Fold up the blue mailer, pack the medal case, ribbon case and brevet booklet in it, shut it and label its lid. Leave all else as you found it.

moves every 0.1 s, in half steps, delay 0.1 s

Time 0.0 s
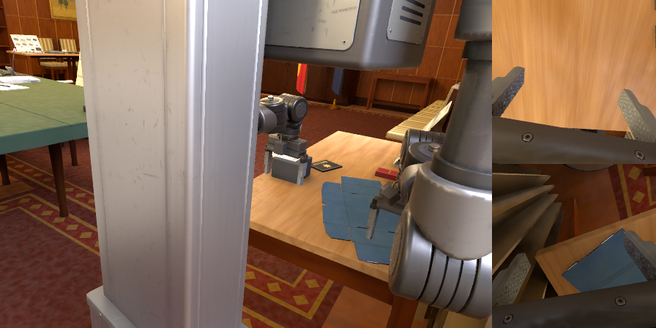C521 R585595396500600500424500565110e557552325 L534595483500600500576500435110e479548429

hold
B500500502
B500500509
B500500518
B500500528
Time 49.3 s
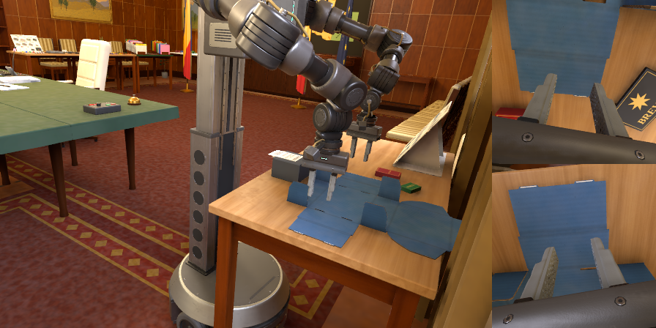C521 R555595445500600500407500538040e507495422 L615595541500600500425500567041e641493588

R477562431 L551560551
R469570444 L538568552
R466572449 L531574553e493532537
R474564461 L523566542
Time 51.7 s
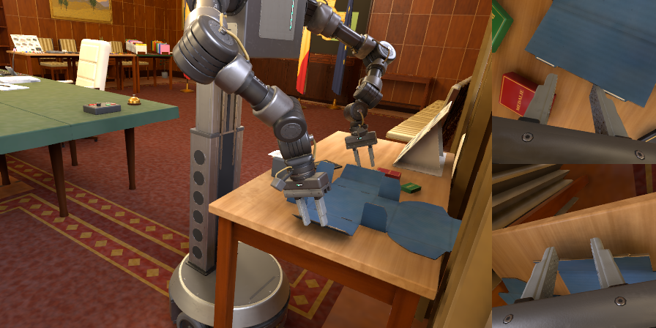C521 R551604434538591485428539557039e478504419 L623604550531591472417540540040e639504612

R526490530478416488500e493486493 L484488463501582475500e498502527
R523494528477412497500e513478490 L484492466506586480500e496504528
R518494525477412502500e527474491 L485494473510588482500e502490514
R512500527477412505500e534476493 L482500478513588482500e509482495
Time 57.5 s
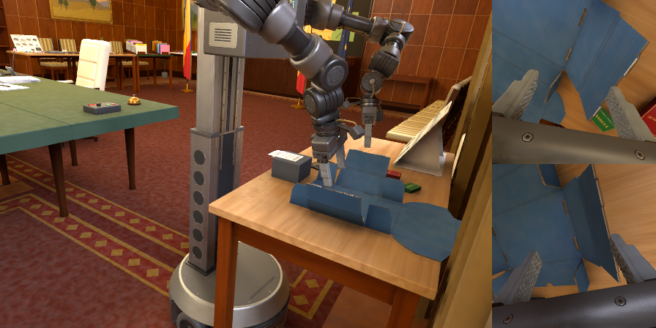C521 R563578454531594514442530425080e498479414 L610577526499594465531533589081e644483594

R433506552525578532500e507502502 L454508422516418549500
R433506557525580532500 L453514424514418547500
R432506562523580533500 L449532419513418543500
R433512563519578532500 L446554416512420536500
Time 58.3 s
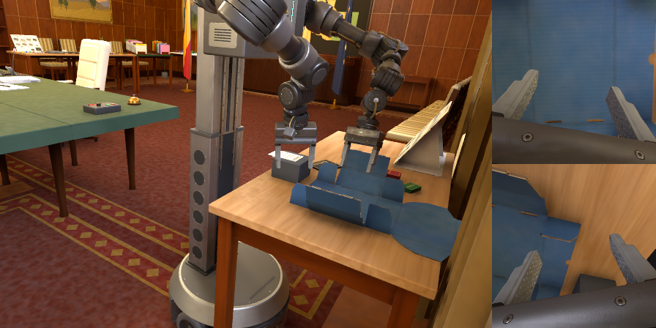C521 R537584477508599514402505520080e509489420 L590593492481593469423505563081e626506564

R454568579485552525500 L478604463501478507500e433568464
R466568563487542521500 L487592477
R483568532493526513500 L495566491
R498562510 L497540497
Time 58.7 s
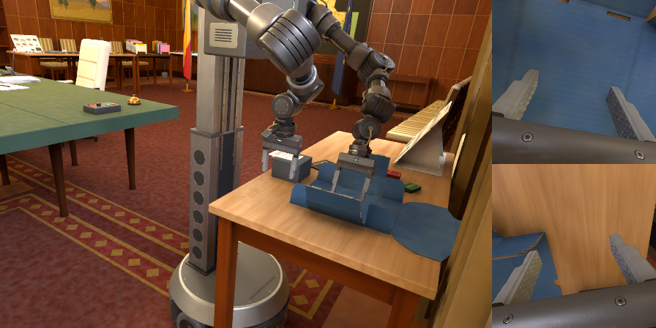C521 R530595490497600505412495547080e522500432 L586610486480593468414499552081e616516559

R504540496 L501518499
R504516496500500500500
R503502497
hold
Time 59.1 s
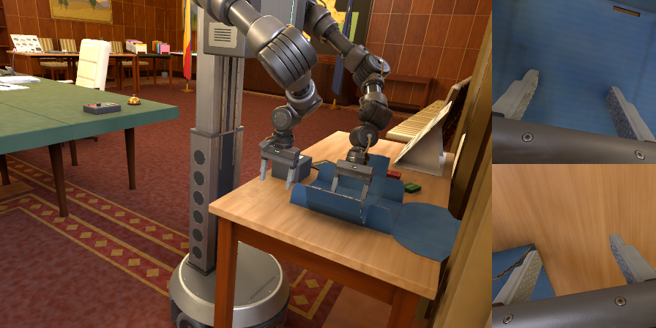C521 R529604491494600503415493552080e522506435 L586614485481593467414500552080e614518559

R501500499500500500460
R512500489500500500460
R530500477500500500460
R545494469500502500460
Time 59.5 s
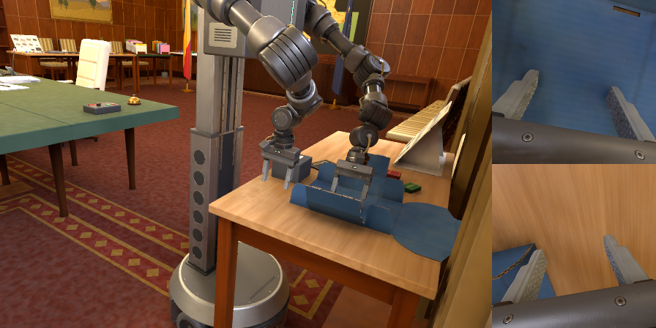C521 R530604490494600503415494552053e522505434 L586614485481593467414500552080e614518559

R545488469500502500460
R545480469500500500468
R543476470
R545476472e516464493
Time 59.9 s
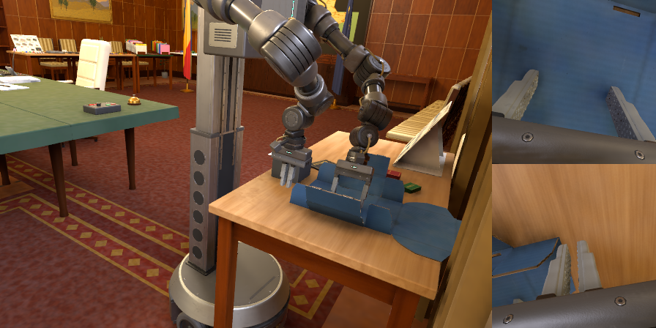C521 R539601485494600503415494552000e524500433 L586614485481593468414500552080e614518559

R546478470
R549482470
R553486466
R558494465
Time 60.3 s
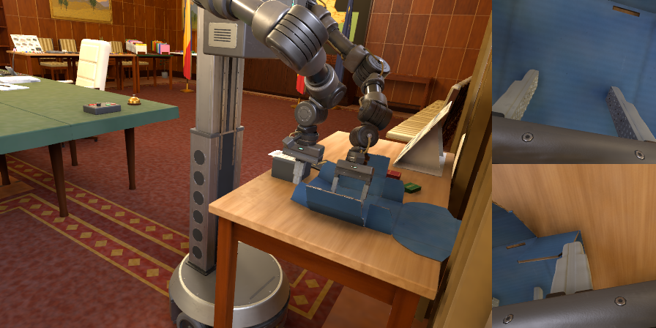C521 R545597481493600503415493552000e526495432 L586614485481593467414500551080e614518559

R559500464
R556510463
R552520465
R543526470
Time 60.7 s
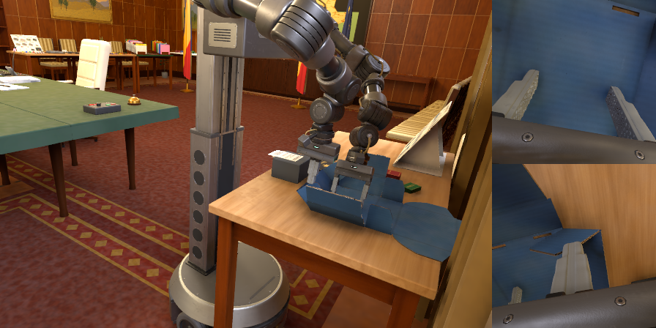C521 R556594474494600503415493552000e529491433 L586614485481592467414500551080e614518559

R533530477
R522532482
R516532485
R496516498
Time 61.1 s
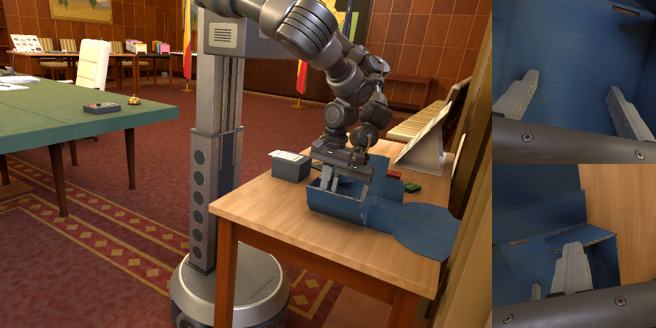C521 R563595470495600503415494552000e530492434 L586614485481592467414500551080e614518559

R468492516e492492491
R471466513e492476486
R503450494e503458489
R552456468497502494500
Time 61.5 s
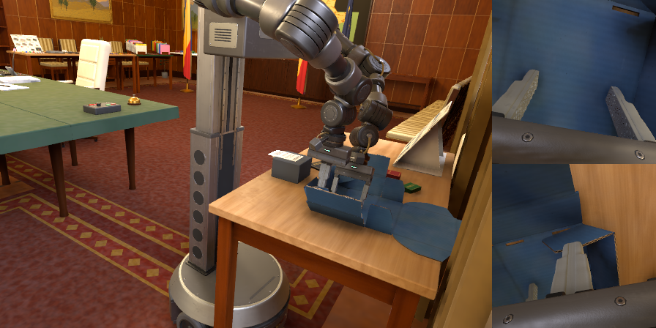C521 R561592471495600503415494552000e530488432 L586614485481593467414500551080e614518559

R585480447492500486500
R604500435486500480500
R612506430485500476500
R612508430485500476500e526498522
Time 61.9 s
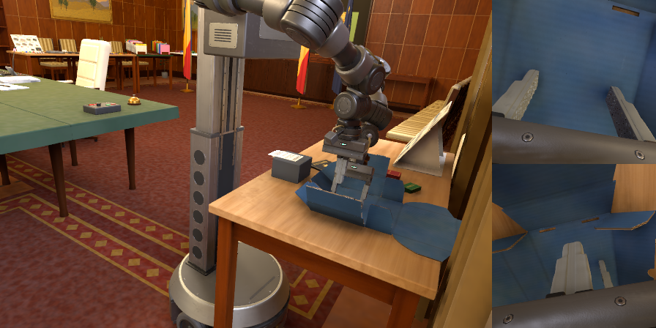C521 R576588462504600497415505552000e533485434 L586614485481593467414500551080e614518559

R612508430485500476500
R611514431486500480500
R604526435491500484500
R586542446493500490500
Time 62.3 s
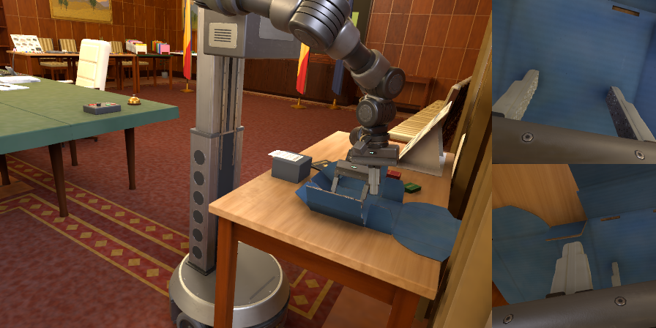C521 R595589450516598490416519551000e537486438 L586614485481593468414500551080e614518559

R565554458497500494500
R537560476
R512564489
R487542507
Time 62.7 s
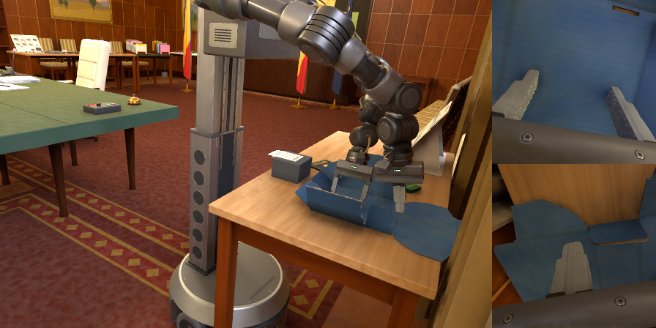C521 R608598442520597488417524551000e544494449 L586614485481593468414500551080e614518559

R471510516
R465478522
R457470524e475464453
R452474528
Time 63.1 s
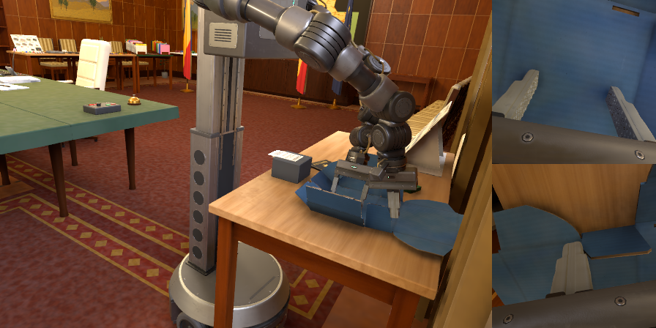C521 R604600445522597486418526551000e540494444 L586614485480593468414500552080e614518559

R450480531
R447488531
R444496534
R442504532
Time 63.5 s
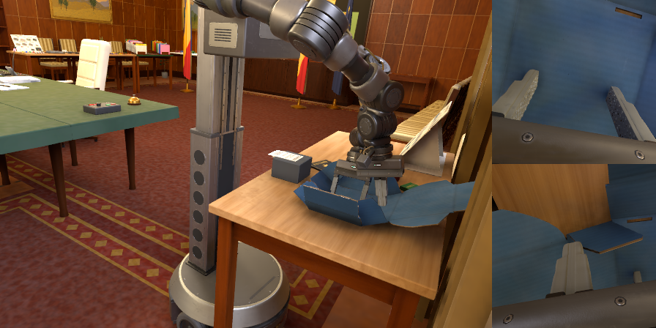C521 R596594450522596486418526551000e535490437 L586614485480592467415500552080e614518559

R445514532
R451522527
R460526521e492512497
R468528516
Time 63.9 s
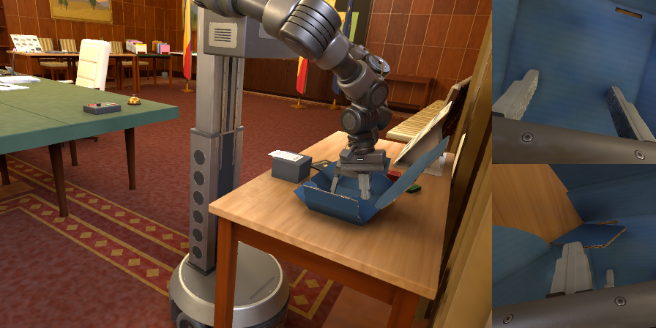C521 R586595456522597487418526551000e531491435 L586614485480592467415500552080e614518559

R473528512
R481526507
hold
hold
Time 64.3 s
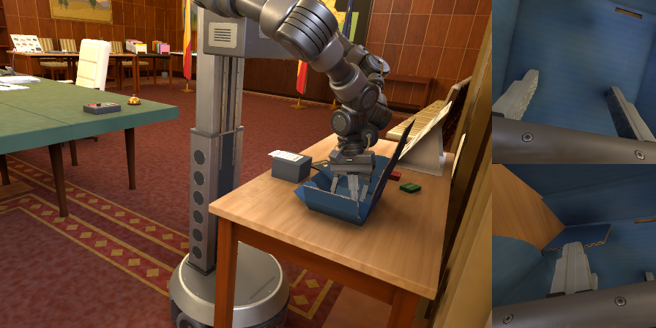C521 R582597459521597487417525551000e530492434 L586614485480592467415500552080e614518559

hold
L501468510504500496480
L502426523509502495500
L503390538513502490500e555430506
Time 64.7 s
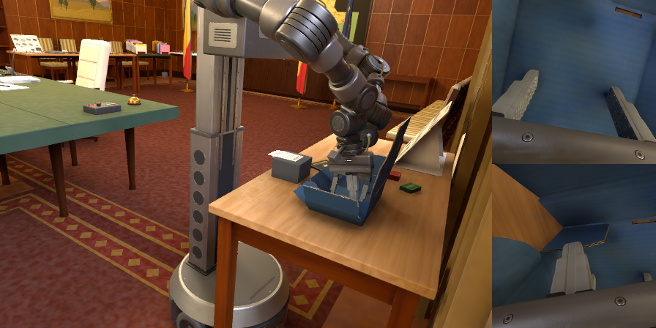C521 R582597459521597488417525551000e530492434 L586611486481593469415500552074e617515560

L504392560520504486500
L504400574524504485500
L505416584524504485500
L507448601524502485500
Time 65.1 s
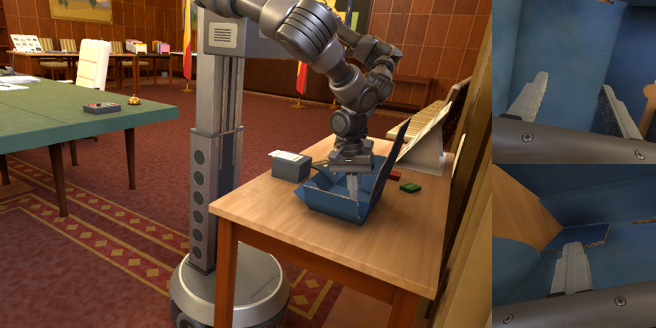C521 R582597459521597488417525551000e530492434 L586591498488597481415501553060e625502560

L509480615524502485500e525464512
L509504623523500487500e521466511
L511516614520500489500e518458502
L512532577514500492500e508484503
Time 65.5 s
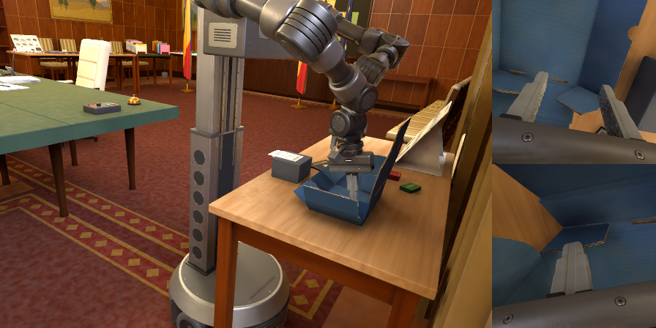C521 R582597459521597488417524551000e530492434 L586587519498600494416501554060e629495562

L516546537e498510504
L524542502
L532528487
L536512477
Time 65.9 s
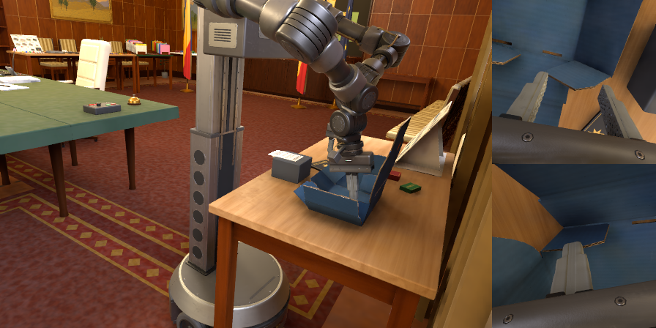C521 R582597459521597488417524551000e530492434 L590594526500600499416501554060e629497563

L539506474
L542510472501500499500
L543514473e499508501
L542522474
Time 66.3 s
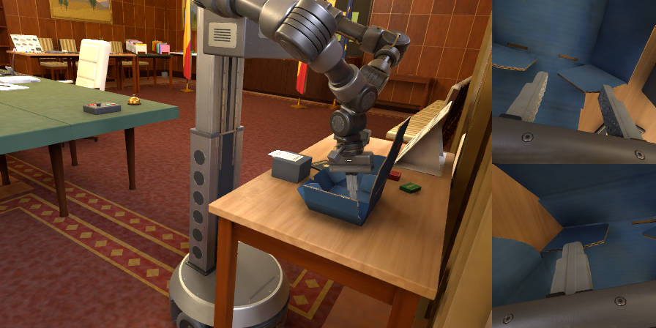C521 R582597459521597487417525551000e530492434 L596594521499600500416499554060e630496563

L537526478
L532528481
L526530487
L519532491
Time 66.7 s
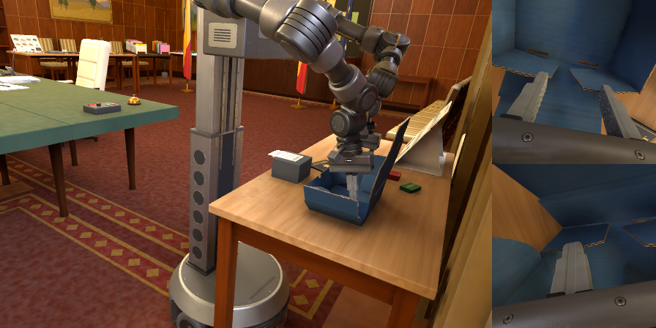C521 R582597459521597488417525551000e530492434 L602596517499600500416499554060e629497562

L514532492
hold
L503524500
hold
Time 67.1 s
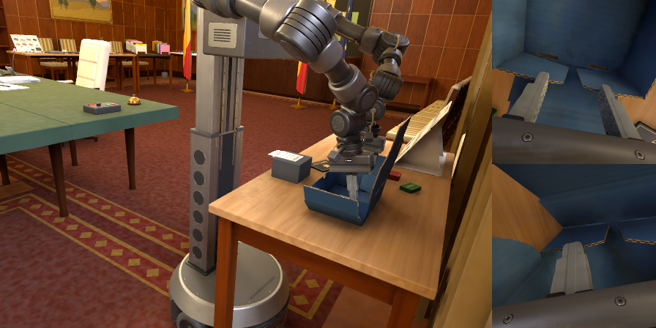C521 R582597459521597487417525551000e530492434 L605597515500600500416500554058e629497562

hold
R490474498503508500540 L501526499
R476438498508518500540 L500526497
R464428488520542498540 L497526494
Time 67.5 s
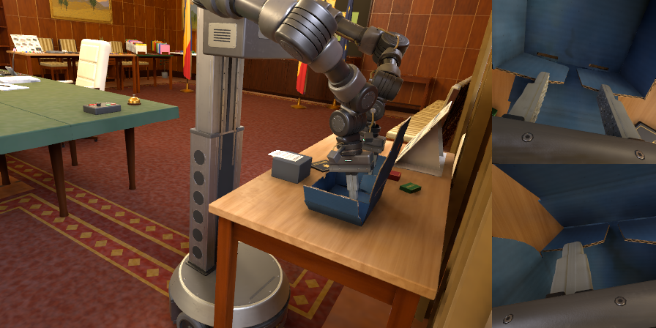C521 R580594459521597488419524553000e528489432 L605597515500600500416500554058e629497561

R457446475531564495540e424472443 L495526494
R452464463538578494540e406486441 L495526494
R452468460541584491531e394488443 L495526494
R453470462541584491500e387498450 L496526496
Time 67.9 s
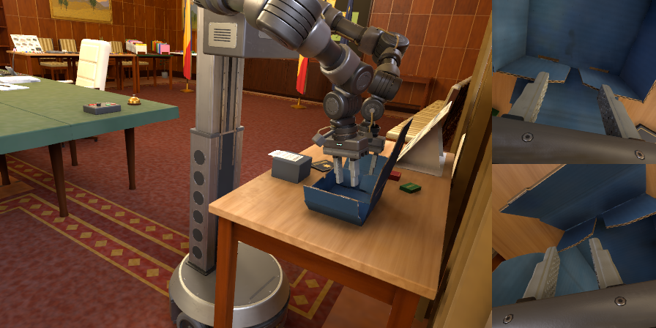C521 R573584455521598496443516581044e517486423 L604597514501600500416501554058e628497561

R453470462541584491500e384500458 L497526497
R453476459543584493500 L497526500
R453488451544582494500 L496526498
R451514433550580497500 L497526497
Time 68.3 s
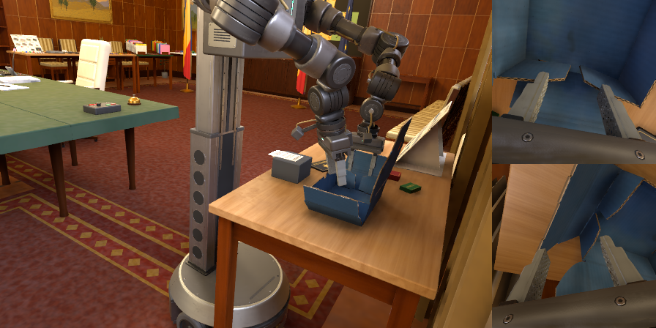C521 R562578447530595510502488599060e489486414 L604598513501600499416501554058e627498559

R450542424552574497500 L497526497
R461572435551558496500 L497526497
R480588461546538490500
R506592500539520486500e492566521 L497524500
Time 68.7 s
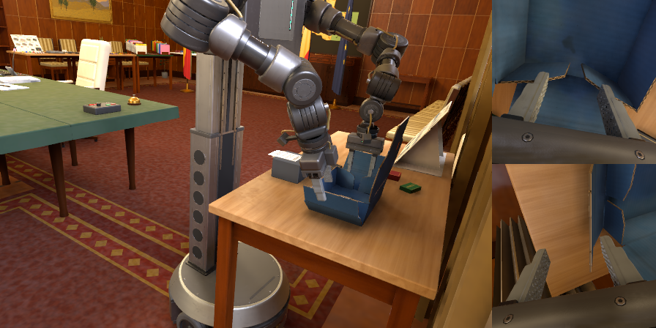C521 R553586435540588526543457580060e472494414 L602598511501600499416501554059e626498558

R527582535532508484500 L499524501
R545554562526500484500
R549526572522498485500 L501522504
R550510574514500489500
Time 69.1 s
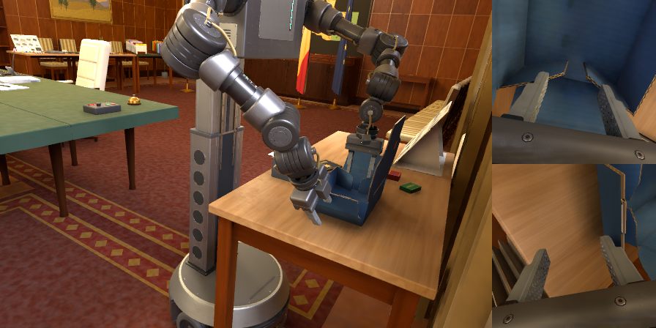C521 R557599441550576540542438566060e476505419 L602598510501600499416501554059e626498558

R550506574510500493500
R550506574506500497500
R549502569e538518514
R542494562488500508500
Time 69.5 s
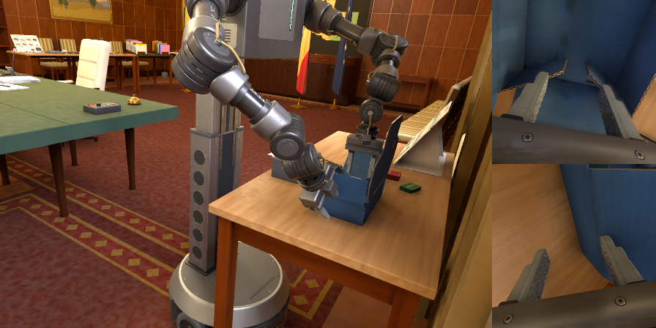C521 R567600455554571546539431562060e481511422 L602598510501600499416501554059e626498557

R534484551473500518500
R533486549454500530500
R533498549439500538500
R533510541428502535500e654488544
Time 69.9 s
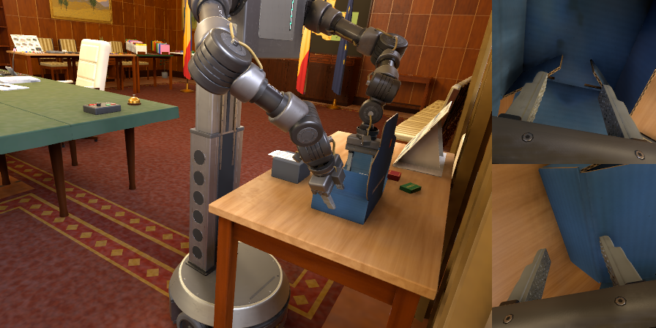C521 R571598463546582533546446571058e489509422 L602599511501600500416501554061e625498558

R531522521424504522500e650502562
R530522491424506495500e597518557
R526518472431506474500e544532541
R514512471453504476500
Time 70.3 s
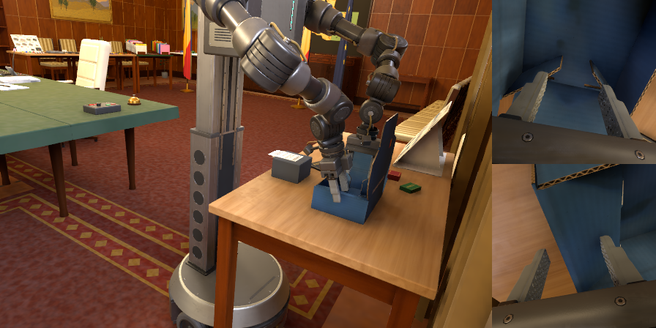C521 R577600469535593491552488584060e514508431 L602599511500600500416501554061e625499557

R503506480476502487500
R502504490
hold
hold
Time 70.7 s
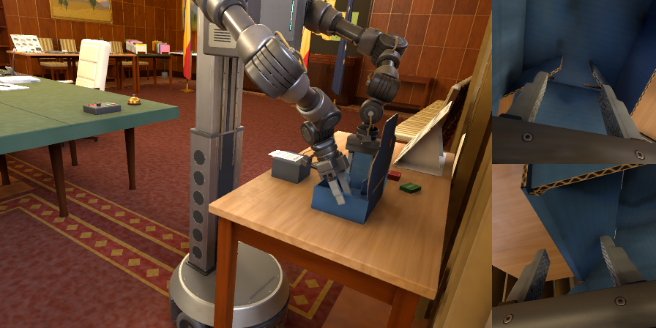C521 R579601466545585472553500585060e515512434 L602599511500600500416500554060e625499558

R506512497499502501460
R510520499499502501460 L500512500
R507526496499502501460
R500526489499500501460 L500510500
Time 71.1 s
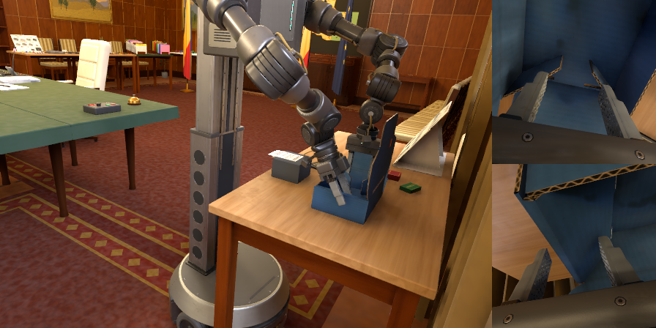C521 R579603466545585471554500584049e516513435 L602599511500600500416500554060e625499557

R499526487 L499508499
R499526493 L499506499
R501530499501502501495 L499506499
R501530499 L501504501
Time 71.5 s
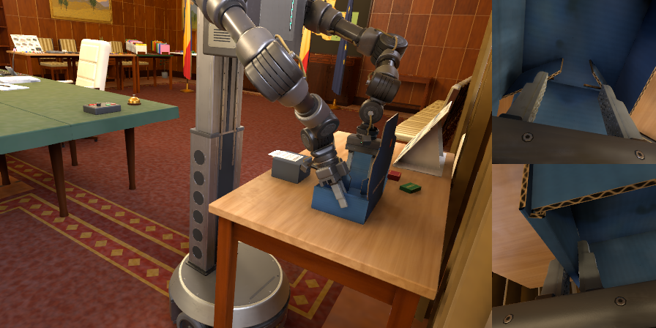C521 R579607464545584471554500584009e515514435 L602599511500600500416500554060e625499557

R501530499e507508510 L501504501
R500528497
R499526496
R499528496
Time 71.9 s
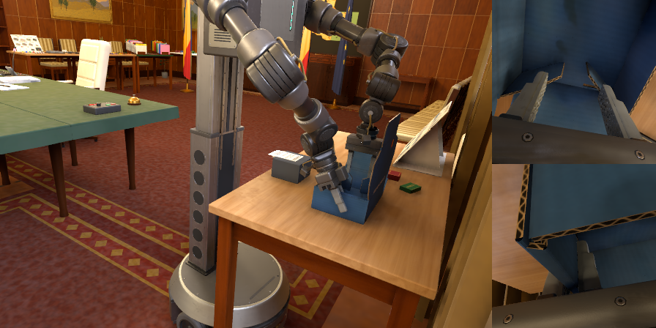C521 R579610464545585471554500584009e516515436 L602598511501600500416500554060e626498558

R499530496500500500503
R499528496500500500497
R497532494
R497532494499500501496
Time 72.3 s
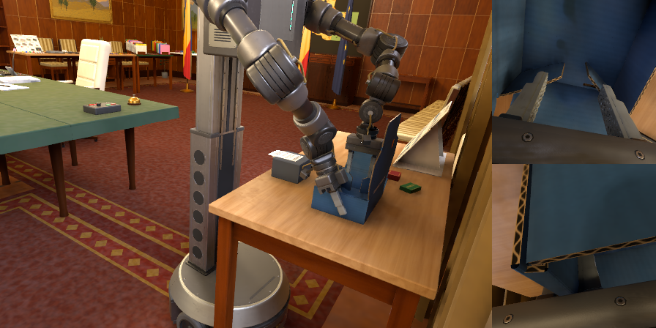C521 R579612464544585472554500584011e516515437 L602598511501600500416501554060e626498558

hold
R497532494
R497532494499500499500
hold
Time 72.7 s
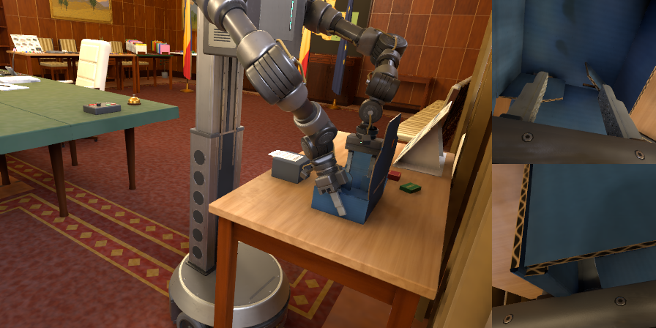C521 R579612464544585472554500584010e516516437 L602598511500600500416500554060e626498558

R499530493
hold
hold
R499528493497500497497 L506466503499494501500
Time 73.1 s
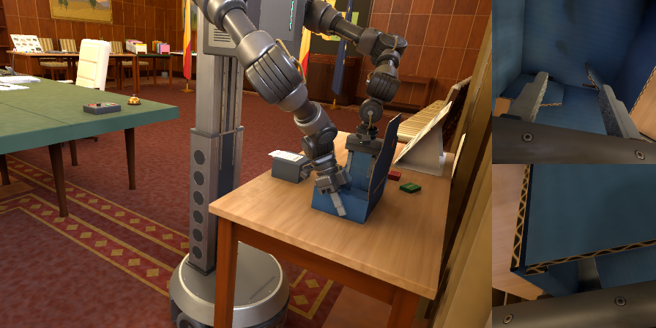C521 R579612464543586472554500584009e516516437 L602598511500600500416500554060e626499558

R500526494 L511430512494482503500
L526420528487456507500e559458574
R500524494 L535444549481434509500e563478611
R502522496 L543462561477418513500e561492638
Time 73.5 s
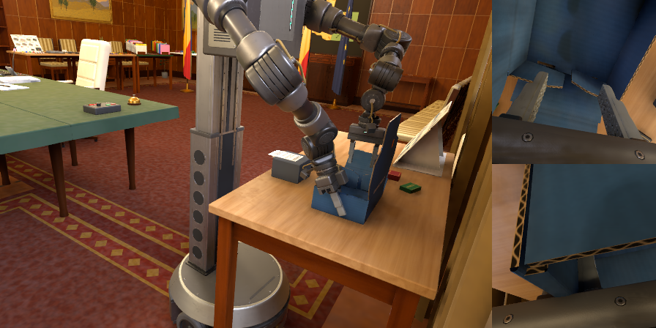C521 R579612464543586473554500584009e516516437 L603588514499600496410501543060e632493564

R502520496 L548468565476412515500
L549468564476412515500
R502518496 L551466562476412515500
R503516497 L549474564475414518500
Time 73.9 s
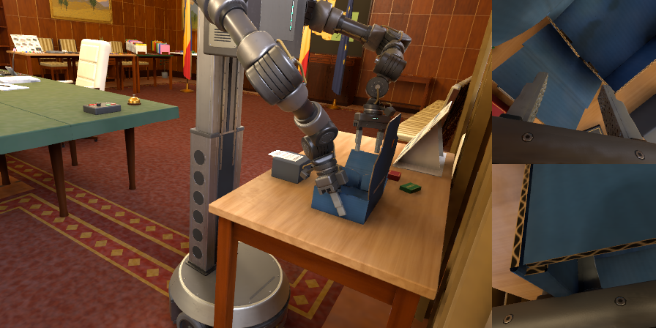C521 R579612464543586472554500584009e516516437 L613580528498597477402494482060e642493598

R503514497 L553488568475414523500
L554516578478418535500
R503512500 L554542578478426543500e469516656
R503510500 L542570562475444543500e461526625
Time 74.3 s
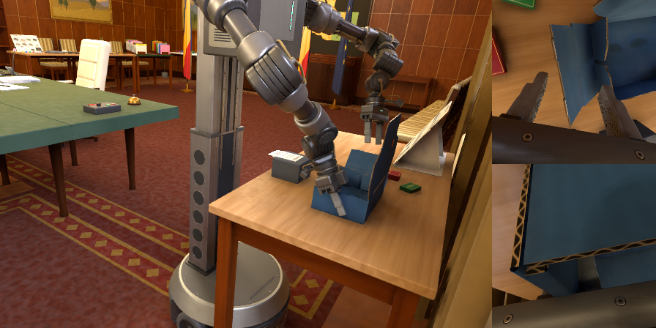C521 R579612464543586472554500584009e516516437 L622579542499592461429472436060e640496628

R503508500 L527588535472462537500
L500592497471482527500
R504506502 L480582464471494522500
L461554438473500518500
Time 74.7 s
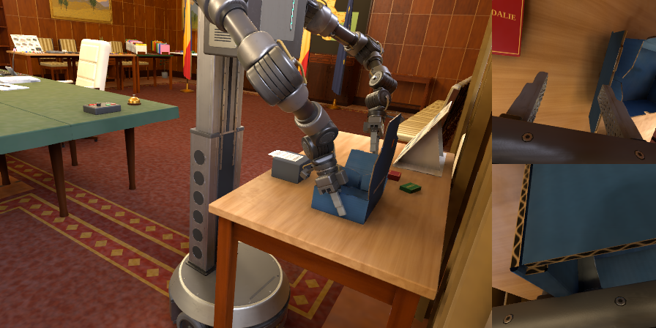C521 R579612465543586472554501584009e516516437 L627593548490584447454449428060e635502638

L454528428477500513500
L450512424481500509500
L440518416489502505500e490546443
L451508419494502503500
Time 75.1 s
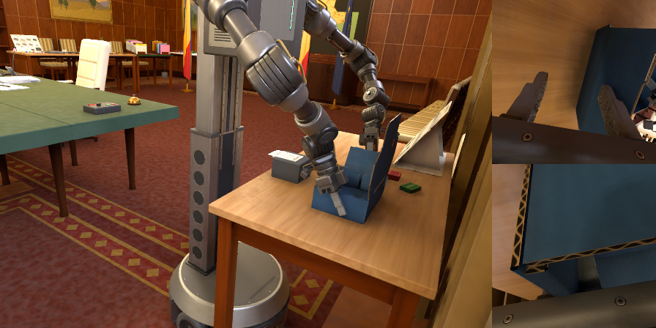C521 R579612465543586472554500584009e516516437 L619600536482573434460434437060e631513633

L455502427
L459492439513500493500
L466482449529500481500
L463484449546502470500e524480371
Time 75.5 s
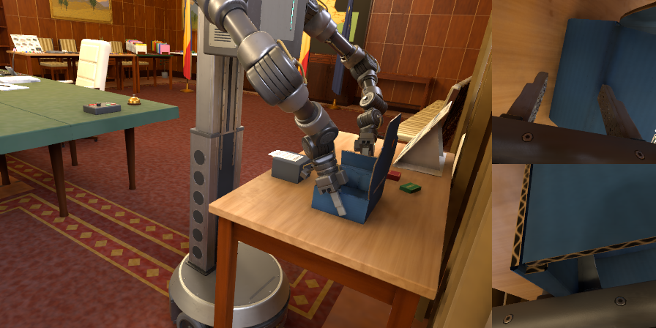C521 R579612464543586472554501584009e516516437 L611600523484575436459436435059e631517620

L463498447559502461500
L477516455562498450500
L500520467553494439500
L520520481526492429500e442532368
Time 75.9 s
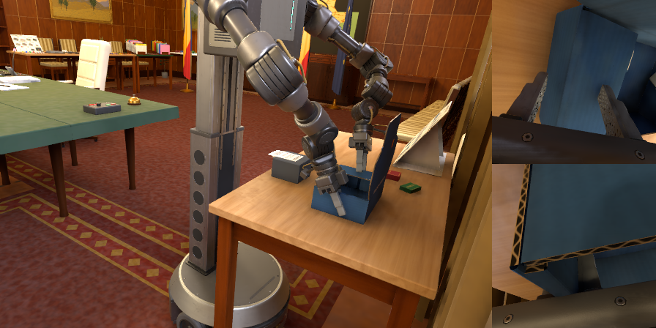C521 R579612465543586472554500584009e516516437 L605600514506594466448474419060e630515586

L534514490504494425500e438556440
L530510502496496446500e458550487
Le479526498
hold
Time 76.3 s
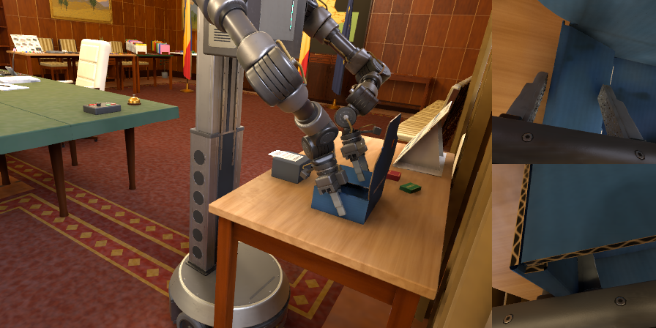C521 R579612465543586472554500584009e516516437 L609602512543585471446499416061e622522578

hold
L503502500501500499500
hold
hold
